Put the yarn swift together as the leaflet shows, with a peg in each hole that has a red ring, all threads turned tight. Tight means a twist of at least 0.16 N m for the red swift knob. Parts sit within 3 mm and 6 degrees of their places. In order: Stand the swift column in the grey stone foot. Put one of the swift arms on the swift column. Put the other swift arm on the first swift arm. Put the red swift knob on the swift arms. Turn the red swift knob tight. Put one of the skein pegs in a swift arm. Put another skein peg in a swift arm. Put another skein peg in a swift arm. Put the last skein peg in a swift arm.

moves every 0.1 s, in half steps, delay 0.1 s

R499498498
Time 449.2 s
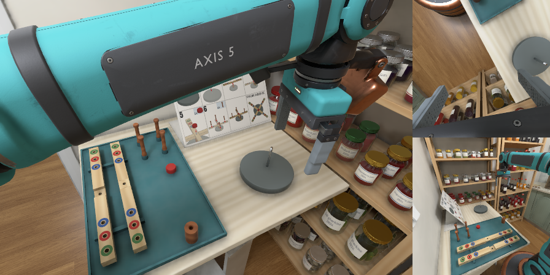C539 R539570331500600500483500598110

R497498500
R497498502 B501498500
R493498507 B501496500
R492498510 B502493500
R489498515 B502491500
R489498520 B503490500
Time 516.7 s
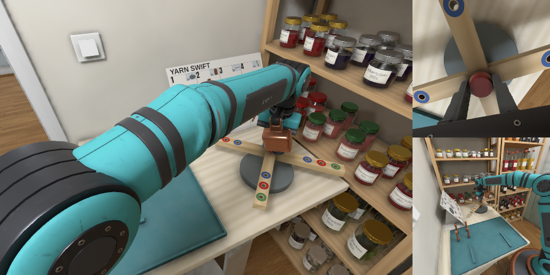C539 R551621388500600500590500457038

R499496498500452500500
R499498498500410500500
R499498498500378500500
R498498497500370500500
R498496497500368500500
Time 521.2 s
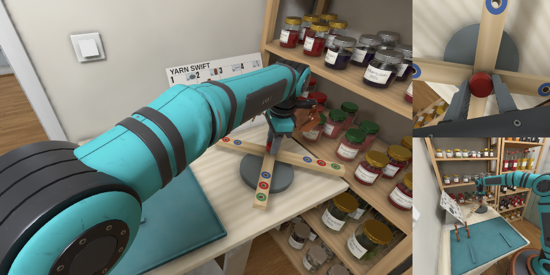C539 R551621388500600500517500599034

R499496498500632500500
R499496498500632500500
R499496498500632500500
R499496498500632500500
R499496498500632500500
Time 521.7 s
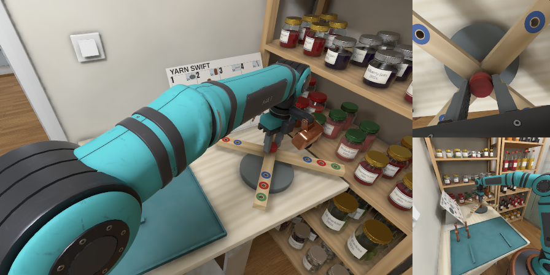C539 R551621388500600500594500535034

R499496498500632500500
R499496498500624500500
R499496498500586500500
R499496498500542500500
hold
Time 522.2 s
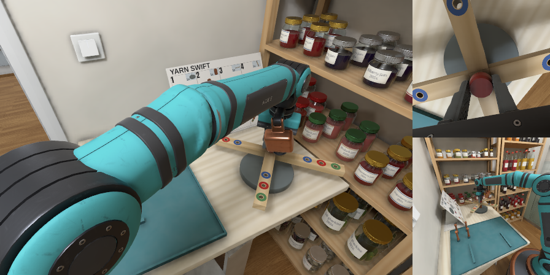C539 R551622388500600500591500458034

hold
hold
R499496498500500500513
R499496498500492500500
R499496498500452500500
R498496497500408500500
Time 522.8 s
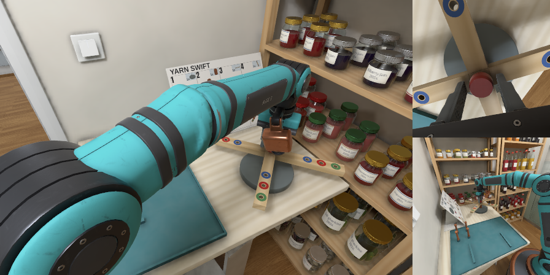C539 R551621388500600500592500460047

R498496497500378500500
R498498497500370500500
R499498498502370499500
R499498498502370499500
R499496498502368499500
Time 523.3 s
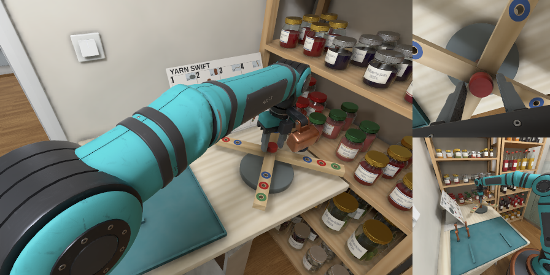C539 R551622388500600500586500551047

R498496497500368500500
R498496497500368500500
R498496497500370500500
R499496498502368499500
R499498498502368499500
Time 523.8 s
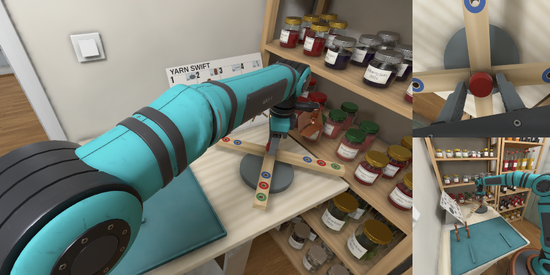C539 R551621388500600499500501600047

R499498498502368499500
R499498498500370500500
R499496498500370500500
R499496498500370500500
R498496497501368502500
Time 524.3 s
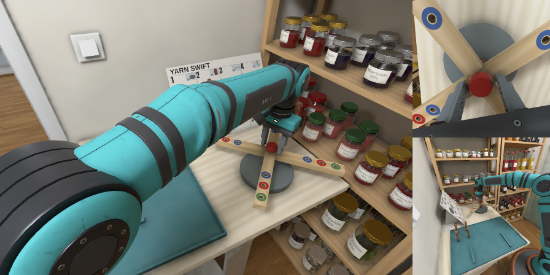C539 R551621388500600500414500551047

R498496497501368502500
R499498498501368502500
R499498498500370500500
R499498498500370500500
R499496498500368500500
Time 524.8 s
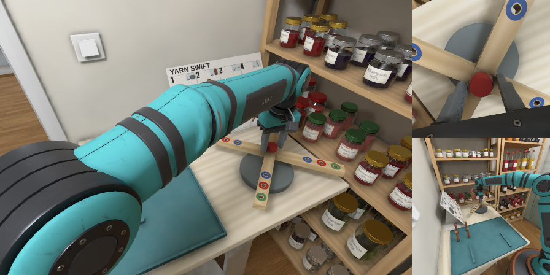C539 R551622388500600500413500451047

R499496498500368500500
R499496498500368500500
R498496497500370500500
R498496497500376500500
R499498498500412500500
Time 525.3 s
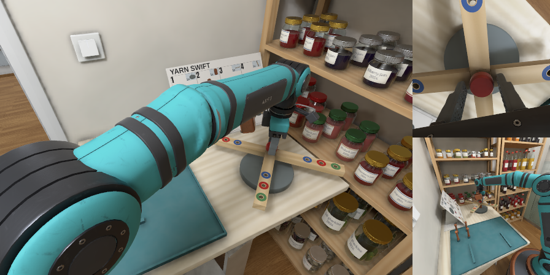C539 R551621388500600500497500400047

R499498498500452500475
hold
R498496497500506500500
R498496497500548500500
R499496498500590500500
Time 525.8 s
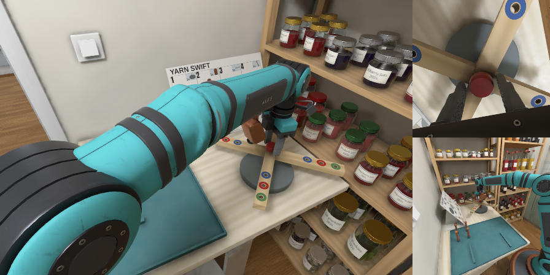C539 R551621388500600500525500403036

R499498498500620500500
R499498498500628500500
R499498498500630500500
R499496498500630500500
R499496498500630500500
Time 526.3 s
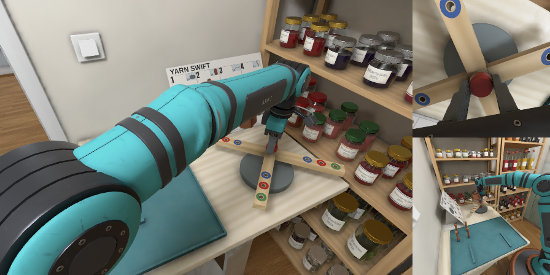C539 R551621388500600500437500422035

R499496498500630500500
R499496498500630500500
R499498498500630500500
R499498498500630500500
R499498498500630500500
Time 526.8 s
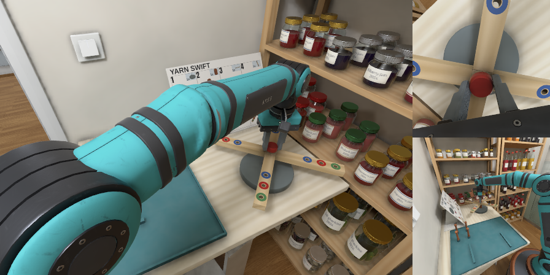C539 R551622388500600500401500514035

R499498498500630500500
R499498498500630500500
R499498498500630500500
R499498498500630500500
R499498498500630500500
